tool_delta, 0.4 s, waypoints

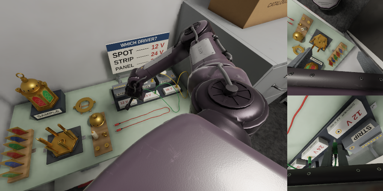R -50 694 513, -4 87 49, -93 -21 30, 11. L -436 280 52, 0 100 0, -64 0 -77, 110. Base. Head -50 53. Camera 816, 0 80 60, 100 0 0

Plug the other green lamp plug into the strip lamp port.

R455550542510461478489 L500500500500500500500
